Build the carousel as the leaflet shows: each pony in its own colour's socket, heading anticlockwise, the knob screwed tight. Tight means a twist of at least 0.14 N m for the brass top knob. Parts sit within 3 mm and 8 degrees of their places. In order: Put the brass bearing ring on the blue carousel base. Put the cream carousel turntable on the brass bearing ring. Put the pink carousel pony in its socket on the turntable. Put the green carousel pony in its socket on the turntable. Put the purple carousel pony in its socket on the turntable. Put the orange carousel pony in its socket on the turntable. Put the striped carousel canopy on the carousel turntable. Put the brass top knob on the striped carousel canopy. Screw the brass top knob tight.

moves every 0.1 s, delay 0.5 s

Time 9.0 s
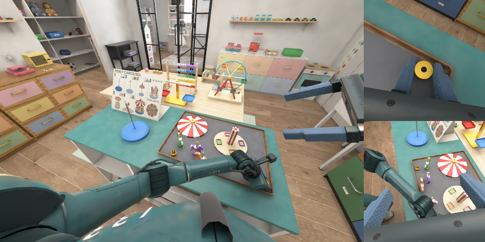C541 R558541304435558549547480586110e635542224 L591636303572570494492500400029e479593289

L464464516500490500500
L460467518500488500500
L457471520500487500500
L456473521500486500500
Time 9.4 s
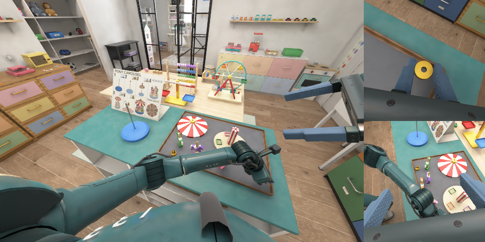C541 R558541304435558549547480586110e635542224 L588622305572569496494500400029e476591293

L455476521499485500500
L454478521499485500500e470502502
L454479521500485500500
L453479521500485500500
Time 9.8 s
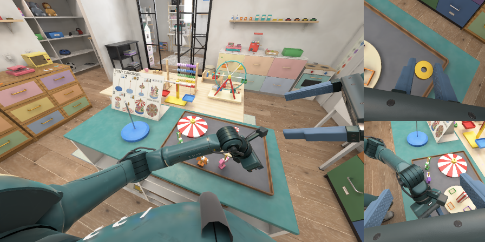C541 R558541304435558549547480586110e635542224 L572606312572569507509500400029e463592299

L452481521500486501500
L451482522500486501500
L451482522500485500500
L451482521499485500500
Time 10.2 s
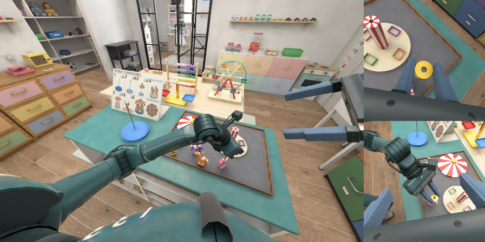C541 R558541304435558548547480586110e635542224 L552596321569569522530500405029e449592301

L451483521499485500500
L450483522500485500500
L450484522500485500500e473493495
L449485522500485500500e474493494
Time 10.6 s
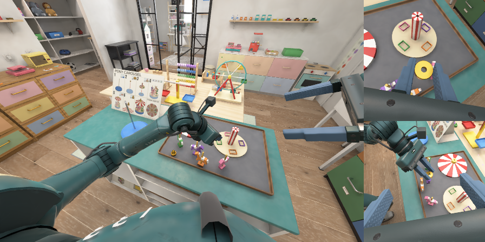C541 R558541304435558548547480586110e635542224 L531587330562569536550500413029e436590302

L449485521500485501500
L449485521500485501500
L449485521500486500500
L449486521500486500500
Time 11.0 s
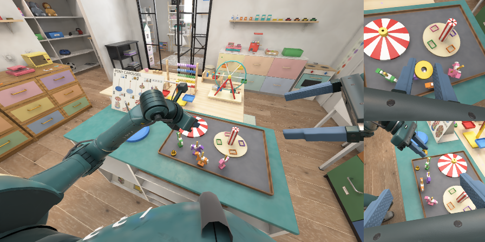C541 R558541304435558549547480586110e635542224 L510580339553569549568500427029e423587301

L449487521500485500500
L449488521500485500500
L448490520500485500500
L447492520500485500500
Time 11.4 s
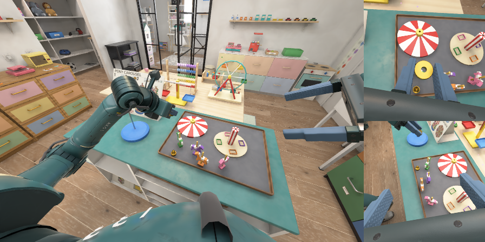C541 R558541304435558549547480586110e635542224 L488573348541569559582500443029e411583299

L447494520500486500500e484493488
L448496520500486500500
L449501520500488500500
L450507519500490500500
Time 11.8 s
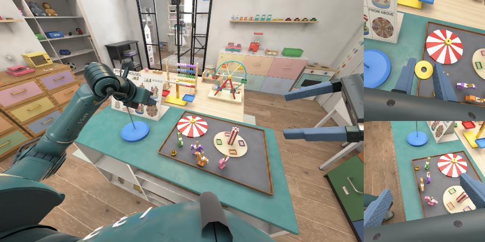C541 R558541304435558549547480586110e635542224 L465568357527569567593500463029e400578295

L459515516500493501500
L471521511501496501500
L484521506
L493516503
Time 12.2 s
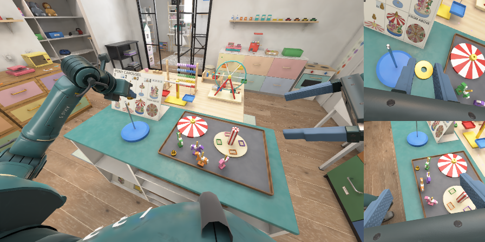C541 R558541304435558549547480586110e635542224 L443566365513570571598500483029e392575289

L498509501
L500504500
hold
hold
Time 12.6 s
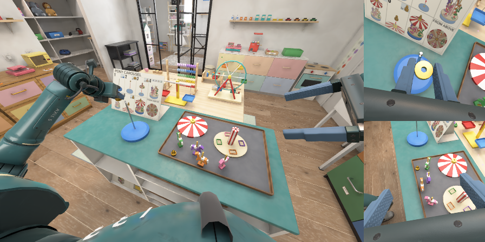C541 R558541304435558548547480586110e635542224 L427573371506569572600500491029e386574282

hold
hold
L501501506
L502501514
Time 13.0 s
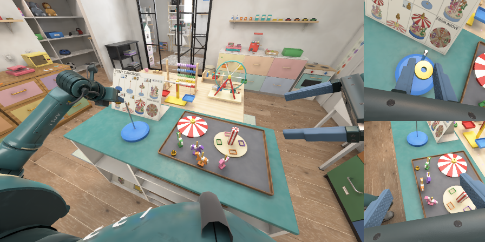C541 R558541304435558549547480586110e635542224 L426576372506569572600500491029e385575279

L503503522
L504505525
L504507519
L502507511
L500505505
hold
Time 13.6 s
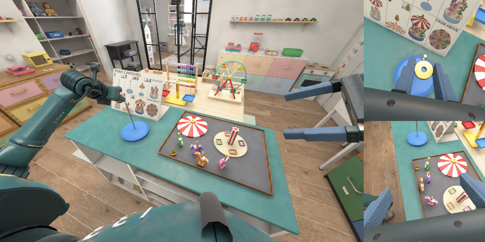C541 R558541304435558549547480586110e635542224 L426577376506569572600500491029e387575281

hold
hold
hold
hold
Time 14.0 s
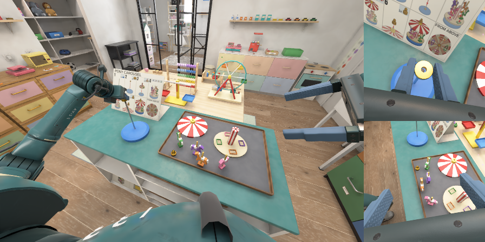C541 R558541304435558549547480586110e635542224 L428580383506569572600500491029e391577286

hold
L500501500
L500502500
L500504500
L500505500
L500506500
L500506499
L500506499
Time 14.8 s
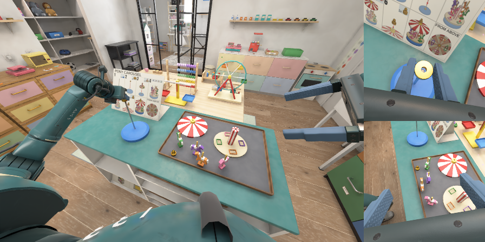C541 R558541304435558549547480586110e635542224 L428580383506569572600500491029e391577286

L500505500
L500506500
L501505500
L500503500
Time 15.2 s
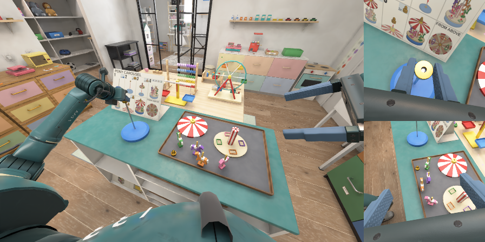C541 R558541304435558549547480586110e635542224 L428583383506569572600500491029e391578285

hold
hold
L500499500
hold
